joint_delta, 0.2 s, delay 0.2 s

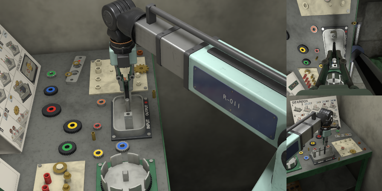R joints 17 90 80 71 0 -90 36, 635 -179 120, 0 0 -100, -80 -61 0, 11. Torso joints 715. Base. Camera -43 654 934, 47 -63 -62, -83 -56 -5

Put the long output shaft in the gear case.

R500484500500500516500489 B500500500
